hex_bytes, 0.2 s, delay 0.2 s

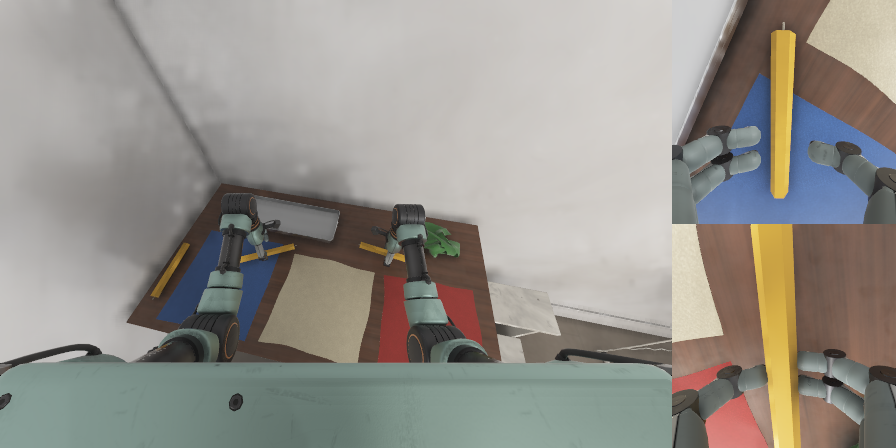R 188 721 359, -4 100 1, 35 0 94, 20, tips 0 -21 129, 12 17 130, -12 17 130. L -248 702 375, 3 100 0, 26 -1 -97, 38, tips 0 29 130, 12 -27 130, -12 -27 130. Base. Head 0 55. Camera 1558, 0 83 56, 100 -1 0

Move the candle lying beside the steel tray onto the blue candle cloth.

800800800800800800F448008008008008008008007F77F47F27EF8278007E27CEB2F800800800800800800800800800800800800800800
